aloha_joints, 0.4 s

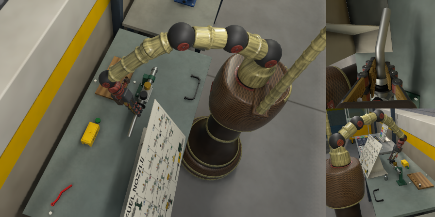R joints -21 61 12 65 15 72 -73, 574 281 177, -53 5 -84, 84 -7 -54, 19. Torso joints 424. Base. Camera 404 937 1556, 2 -46 -89, -97 -23 9
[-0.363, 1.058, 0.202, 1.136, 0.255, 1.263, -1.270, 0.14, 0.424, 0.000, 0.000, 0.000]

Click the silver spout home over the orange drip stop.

[-0.370, 1.068, 0.196, 1.124, 0.244, 1.277, -1.250, 0.00, 0.424, 0.000, 0.000, 0.001]
